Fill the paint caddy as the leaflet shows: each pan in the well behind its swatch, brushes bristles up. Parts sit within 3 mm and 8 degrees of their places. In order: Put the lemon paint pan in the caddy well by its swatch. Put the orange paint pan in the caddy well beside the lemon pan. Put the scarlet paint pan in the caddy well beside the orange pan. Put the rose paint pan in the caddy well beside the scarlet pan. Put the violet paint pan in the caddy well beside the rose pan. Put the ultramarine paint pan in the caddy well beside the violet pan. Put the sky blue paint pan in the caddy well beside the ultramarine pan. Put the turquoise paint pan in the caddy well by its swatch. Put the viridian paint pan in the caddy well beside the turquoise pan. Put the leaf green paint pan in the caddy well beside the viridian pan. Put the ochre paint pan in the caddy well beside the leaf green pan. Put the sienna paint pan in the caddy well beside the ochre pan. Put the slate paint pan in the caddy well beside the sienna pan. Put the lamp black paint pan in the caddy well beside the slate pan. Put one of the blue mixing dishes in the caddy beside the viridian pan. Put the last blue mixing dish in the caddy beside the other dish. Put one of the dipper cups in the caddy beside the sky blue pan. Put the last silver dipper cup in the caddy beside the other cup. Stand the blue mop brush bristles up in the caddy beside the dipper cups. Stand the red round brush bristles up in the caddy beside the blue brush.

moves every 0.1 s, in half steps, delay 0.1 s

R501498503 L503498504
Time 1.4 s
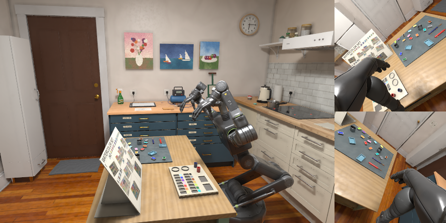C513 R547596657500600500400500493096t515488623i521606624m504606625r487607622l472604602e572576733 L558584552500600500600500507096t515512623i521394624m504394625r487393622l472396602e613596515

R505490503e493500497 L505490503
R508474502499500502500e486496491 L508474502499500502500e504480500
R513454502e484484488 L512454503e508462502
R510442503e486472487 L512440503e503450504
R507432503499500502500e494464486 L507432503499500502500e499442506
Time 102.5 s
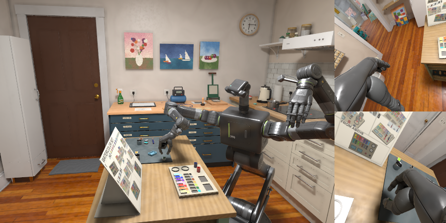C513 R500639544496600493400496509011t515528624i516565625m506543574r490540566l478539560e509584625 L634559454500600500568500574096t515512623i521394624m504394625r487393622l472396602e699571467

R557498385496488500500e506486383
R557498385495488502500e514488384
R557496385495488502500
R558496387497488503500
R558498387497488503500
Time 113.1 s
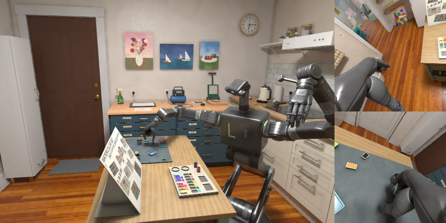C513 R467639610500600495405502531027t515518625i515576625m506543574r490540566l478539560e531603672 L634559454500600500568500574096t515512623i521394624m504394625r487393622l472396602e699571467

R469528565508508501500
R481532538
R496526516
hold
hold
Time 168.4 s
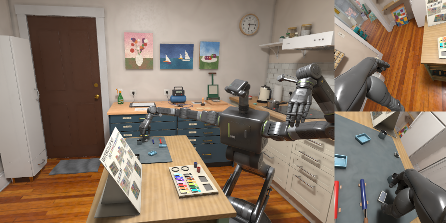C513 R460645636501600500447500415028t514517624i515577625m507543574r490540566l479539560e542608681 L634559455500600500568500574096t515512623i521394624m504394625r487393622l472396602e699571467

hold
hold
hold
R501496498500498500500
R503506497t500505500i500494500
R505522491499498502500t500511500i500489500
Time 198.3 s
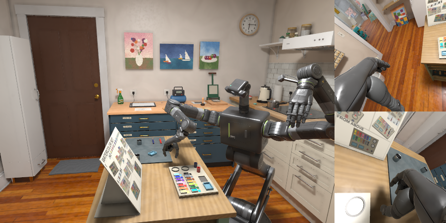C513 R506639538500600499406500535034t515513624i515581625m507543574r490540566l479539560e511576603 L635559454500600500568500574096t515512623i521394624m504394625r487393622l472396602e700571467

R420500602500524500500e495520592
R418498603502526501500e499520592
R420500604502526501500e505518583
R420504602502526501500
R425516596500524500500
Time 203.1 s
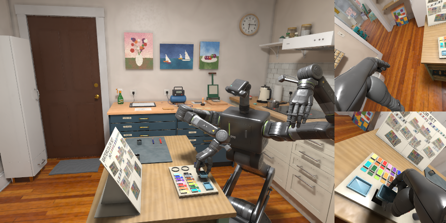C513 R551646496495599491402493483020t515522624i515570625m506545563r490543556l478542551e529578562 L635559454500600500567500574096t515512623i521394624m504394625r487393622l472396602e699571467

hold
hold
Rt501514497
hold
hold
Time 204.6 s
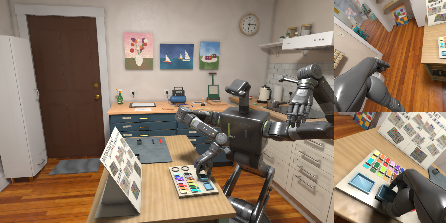C513 R551649496496599490402494483020t515523624i515571625m506545563r490543556l478542551e528580562 L635559454500600500568500574096t515512623i521394624m504394625r487393622l472396602e699571467

R503502510500500494500
R498502506503500486500
R497504501511500487500
R498504499519500496500
Rt500511498i502488498
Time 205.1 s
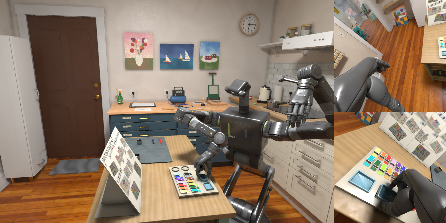C513 R551650496502600494402501483020t515523624i515571625m506545563r490543556l478542551e527581564 L634559454500600500568500574096t515512623i521394624m504394625r487393622l472396602e699571467

R501500503508500501500
Rt500510498i501489498
hold
Rt500509498i501490498
Rt500505499i501495499
Rt500501500i501500500
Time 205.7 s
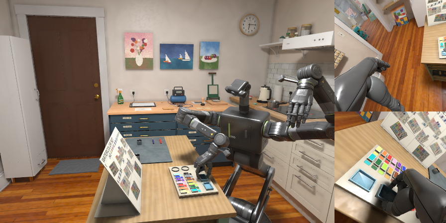C513 R551650496501600499402501482021t516522624i516572626m506545563r490543556l478542551e528582561 L635559454500600500568500574096t515512623i521394624m504394625r487393622l472396602e699571467

Rt500499500i500501500
R499498502t500498500i500501500
R499498502t500498500i500502500
Rt500497500i500503500
R501496503t500492500i500509500m500499504r500498503l501498502
R499492502t499491500i499512500m500498507r500499503l500499502
R496478505m500498508r500498507l501498506
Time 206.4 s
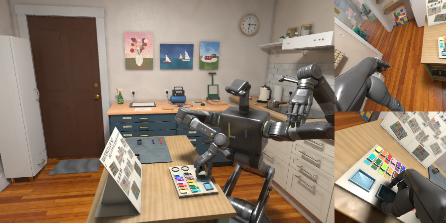C513 R551650496501600499402501482027t516518624i516576626m506544563r490543557l478542552e529582561 L635559454500600500568500574096t515512623i521394624m504394625r487393622l472396602e699571467

R488458510i499502500m500500506l500499504
R469444525t500499500m500501505r500500504e481466538
R442444544r500500502l500500502e466468562
R418458563i500499500r500500502e454476581
R406478571e447492595
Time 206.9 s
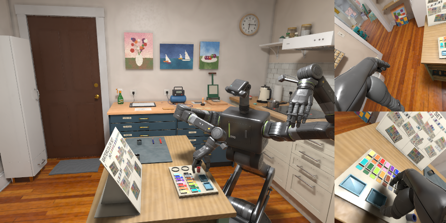C513 R546642500501600499402501482037t515511624i515583626m506543573r490541564l478540557e525576568 L635559454500600500568500574096t515512623i521394624m504394625r487393622l472396602e699571467

R404492573l500500501e453496595
R402496572r500499501l500500501
R402496572
R401498569
R400498567501500503500
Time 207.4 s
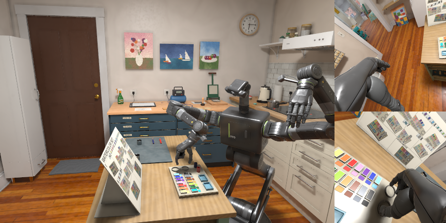C513 R523639516501600499402501482037t515511624i515583626m506544574r490540566l478539559e514576592 L635559454500600500568500574096t515512623i521394624m504394625r487393622l472396602e699571467

R398500566e483512590
R399498564e488510587
R397496561e492512583
R396498561e496520578
R394498560e499520570
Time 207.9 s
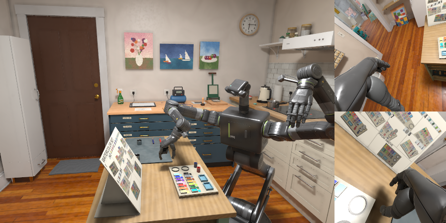C513 R499639531501600500402500482037t515511624i515583626m506544574r490540566l478540559e510579614 L635559454500600500568500574096t515512623i521394624m504394625r487393622l472396602e699571467

R394500558e501518560
R392498557
R392498557
R395498556
R398498553
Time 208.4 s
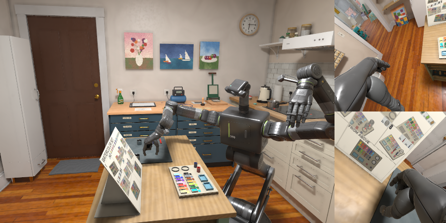C513 R474639544501600500402501482037t515511624i515583626m506544574r490540566l478540559e510584628 L634559454500600500568500574096t515512623i521394624m504394625r487393622l472396602e699571467

R404500551e502508518
R420506540
R446514531
R475518516
R491510507
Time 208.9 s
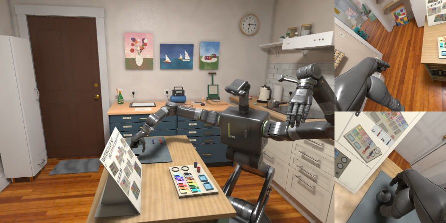C513 R453640555501600500402501482037t515511624i515583626m506544574r490540566l478540559e510587632 L634559454500600500568500574096t515512623i521394624m504394625r487393622l472396602e699571467

hold
hold
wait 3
R504496500
R505496498
hold
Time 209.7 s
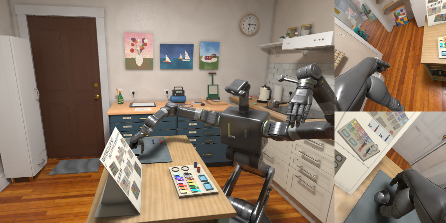C513 R452642556500600500402500482037t515511624i515583626m506544574r490540566l478540559e510587632 L634559454500600500568500574096t515512623i521394624m504394625r487393622l472396602e699571467

hold
hold
R501522503502502501500t500502500i500498500
R501544503t500508500i500492500
R501542503t500511500i500489500
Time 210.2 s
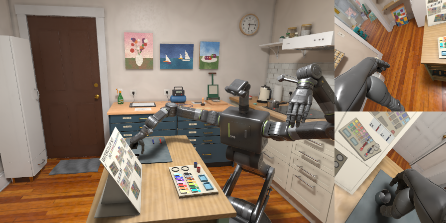C513 R452644556500600500401500483036t515512625i515582626m506544574r490540566l478540559e510588632 L634559454500600500568500574096t515512623i521394624m504394625r487393622l472396602e699571467

R502520501t500511500i500489500
Rt500504499i500495499
Rt500509498i501490498m500500497r500500498l501500498
Rt501513497i502485496r500500497
Rm500500497l501500497
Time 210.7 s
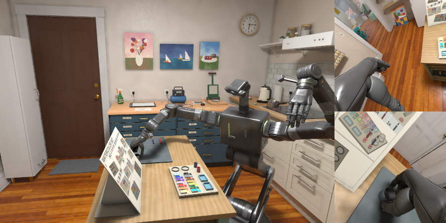C513 R452649556500600501401500483020t515522624i515571625m506544572r490540565l479540558e510590632 L634559454500600500568500574096t515512623i521394624m504394625r487393622l472396602e699571467

Rt501514497m500500497r500500497
R502492501m500500497r500500497l500500498
R510472497m500500497r500500497l500500498
R523452490m500500497r500500497l500501498
R552444471e502476494
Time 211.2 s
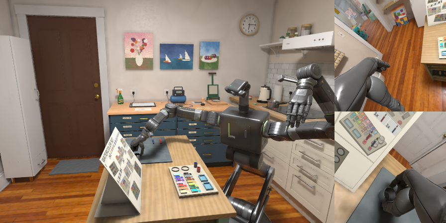C513 R453646555500600500401500483019t515523624i515570625m506544568r490540561l479540555e510589632 L634559454500600500568500574096t515512623i521394624m504394625r487393622l472396602e699571467

R581454456t502514497m500500497r500501497l500501498e501472485
R601470442e499474474
R606486440e498480467
R609496439m500501498r499501499l500501498e496480455
R609498439
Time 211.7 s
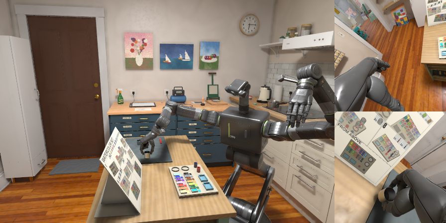C513 R472639544499600500401499483019t515523624i515570625m506544564r491541557l479541552e510584628 L634559454500600500568500574096t515512623i521394624m504394625r487393622l472396602e699571467

R609498439
R606498440r500501499
R606498440e503482426
R606498442e507480419
R600502444e510484418
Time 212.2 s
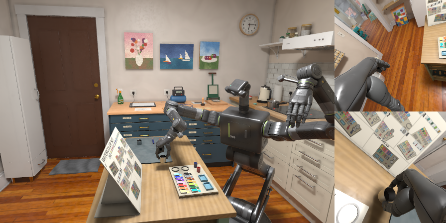C513 R498639529500600500401500483020t515523624i515570625m506545563r490542556l478542551e509580613 L634559454500600500568500574096t515512623i521394624m504394625r487393622l472396602e699571467

R592508449e511488425
R567520464
R538524478
R515522493
R504510500498498499500
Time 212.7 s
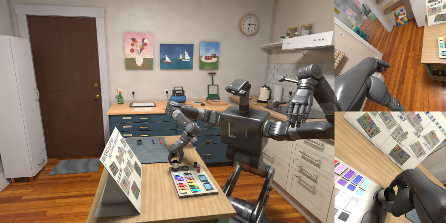C513 R514643520500600501401500483020t515523624i515570625m506545563r490542556l478542551e512578597 L635559454500600500568500574096t515512623i521394624m504394625r487393622l472396602e700571467

hold
hold
hold
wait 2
R499498504
hold
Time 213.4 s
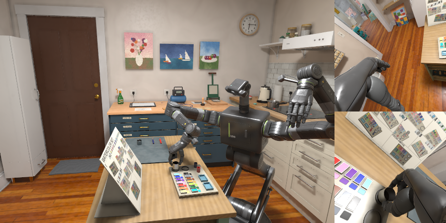C513 R514644520500600500402500482020t515523624i515570625m506545563r490542556l478542551e511579597 L635559454500600500568500574096t515512623i521394624m504394625r487393622l472396602e700571467

R499498504
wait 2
R499500502500502500500
R499502502499502497500
R501506503
R501508503
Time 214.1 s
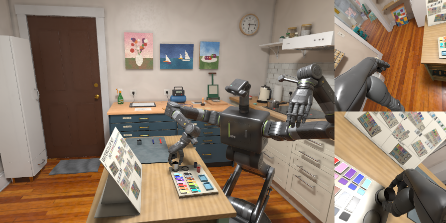C513 R514644520500600500401500483020t515523624i515570625m506545563r490542556l478542551e511579597 L635559454500600500568500574096t515512623i521394624m504394625r487393622l472396602e700571467

R501508503
R499506502
R499504502
hold
hold
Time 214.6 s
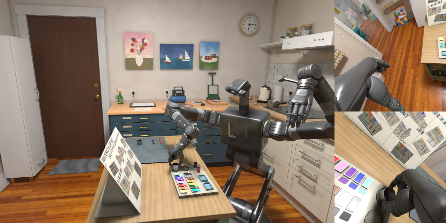C513 R514646520501600500401501483020t515523624i515570625m506545563r490542556l478542551e511581597 L635559454500600500568500574096t515512623i521394624m504394625r487393622l472396602e700571467

hold
R501496503t502511498i501491498r500501500
Rt500504500i500497500
Rt500499500i500501500r500499500
R499496502t500499500i500501500r500499500
Rt500498500i500501500
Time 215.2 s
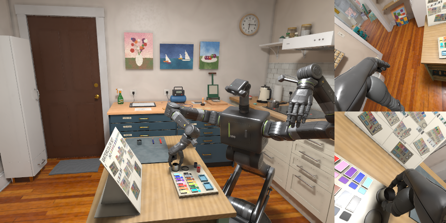C513 R514646520501600500401501483021t515522624i515571625m506545563r490542556l478542551e511581597 L635559454500600500568500574096t515512623i521394624m504394625r487393622l472396602e700571467

Rt500498500i500502500
R501494503t500494500i500505500m500500502r500500501l500499501
R499488504t500492500i500509500m500499506r500498503
R492472514500498500500t500493500i500508500r500499506l500499504
R482460530500496500500m500500506r500499504l500499503
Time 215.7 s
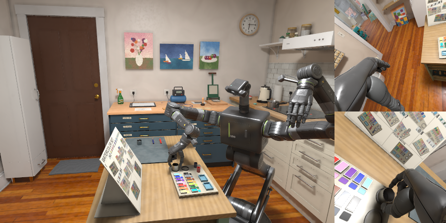C513 R514645520501600500401501483030t515516624i515577625m506544565r490541557l478541551e511580597 L635559454500600500568500574096t515512623i521394624m504394625r487393622l472396602e700571467

R465462559500490500500m500500506r500500503l501499506e491490580
R446476586500486500500r500500502e490502612
R435490604500482500500r500500502l501499504e496516635
R432496607500482500500m500500501r500500502l500500502e503528638
R432498605500482500500r500500502e512538637
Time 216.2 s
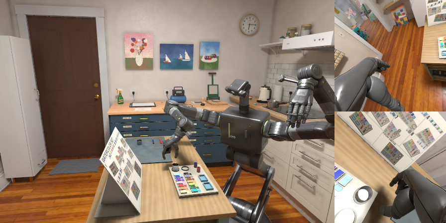C513 R505639534501600500403501475036t515512624i515582625m506544574r490540563l479539558e510580617 L635559454500600500568500574096t515512623i521394624m504394625r487393622l472396602e700571467

R432498605500482500500r500500502l500500501e522544633
R432498605500482500500r500500502e532546624
R435498604500482500500e539546616
R434498605500484500500
R432500605500484500500
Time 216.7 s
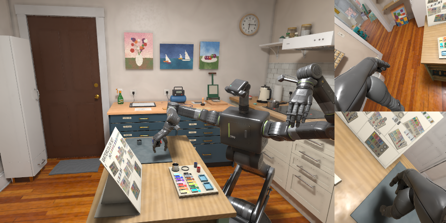C513 R489639558501600500408501461036t515512624i515582625m506544574r490540566l479539560e515590648 L634559454500600500568500574096t515512623i521394624m504394625r487393622l472396602e699571467

R432498605499482502500
R433498603499482502500
R435498604501482503500
R435498604502482501500
R435498604502482501500e534530534
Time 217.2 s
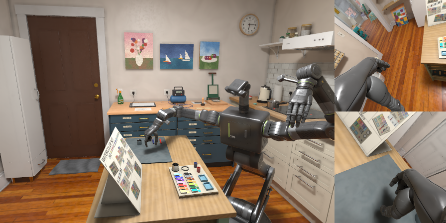C513 R472639583501600499414500449036t515512624i515582625m506544574r490540566l479539560e526600667 L634559454500600500568500574096t515512623i521394624m504394625r487393622l472396602e699571467

R432498605500482500500e529528526
R433498603499482502500
R434498601499482502500
R437498598502482501500
R442500589502484501500
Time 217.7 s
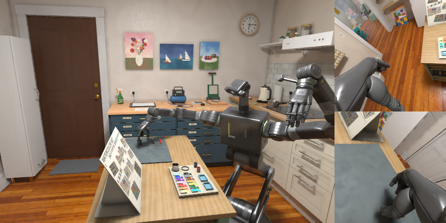C513 R457639607500600499423500437036t515512624i515582625m506544574r490540566l479539560e532606673 L634559454500600500568500574096t515512623i521394624m504394625r487393622l472396602e699571467

R458510565502488501500
R476518540
R488516519
R498504506499498502500
hold
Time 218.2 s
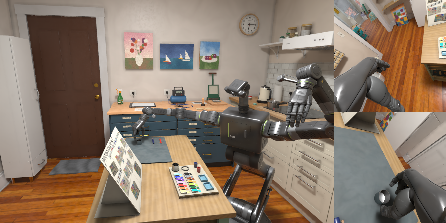C513 R447642622501600500428500431036t515512624i515582625m506544574r490540566l479539560e532605672 L634559454500600500568500574096t515512623i521394624m504394625r487393622l472396602e699571467

R503496499
hold
R503510499t500506500i500494500
R505534498500502500500t500511500i500489500
R505542498t500512500i500489500
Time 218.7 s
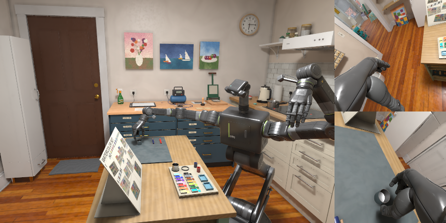C513 R447643621500600500429500430032t515514624i515579625m506544574r490540566l479539560e532605673 L634559454500600500568500574096t515512623i521394624m504394625r487393622l472396602e699571467

R503530499t500504500i500496500r500500499
Rt500499500r499500500
Rt500502499i501495499
Rt500509498i501489498m500500497r500501498l500500498
Rt501514497i502485497r500500497l501500497
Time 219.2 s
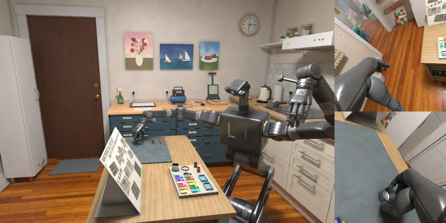C513 R447649621500600500428500431022t515521624i515571625m506544574r490540566l479539560e533605673 L634559454500600500568500574096t515512623i521394624m504394625r487393622l472396602e699571467

Ri501487497m500500497
Rt501514497i501487497m500500497r500500497l501501497
R506484496m500500497r500500497
R513462488m500500497l500500498
R527448468i502487497m500500497r500500497l500500498e503508499
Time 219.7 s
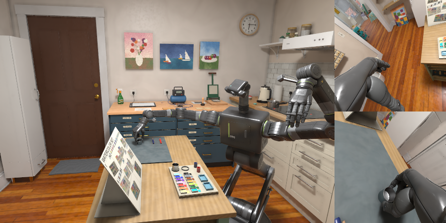C513 R448647621500600500428500431020t515522624i515569625m507544569r490540561l479540555e533605673 L634559454500600500568500574096t515512623i521394624m504394625r487393622l472396602e699571467

R550448442
R567462421m500500497r500501497l500501498
R577478410
R579492406
R579496406m500501498r500501499l500501498
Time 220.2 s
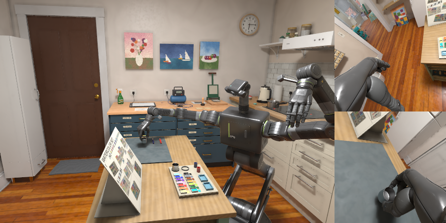C513 R460639605500600500428500431020t515522624i515569625m507544564r490541558l478541553e534606674 L634559454500600500568500574096t515512623i521394624m504394625r487393622l472396602e699571467

R579498406
R579496406
R579496406r500501499
R578498408
R578498408
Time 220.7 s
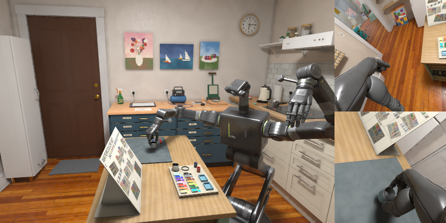C513 R479639583500600500428500431020t515522624i515569625m507545563r490542556l478542551e530603671 L634559454500600500568500574096t515512623i521394624m504394625r487393622l472396602e699571467

R578498408
R578498408e454464442
R578498408e454454431 Le504500501
R579496406
R578498408
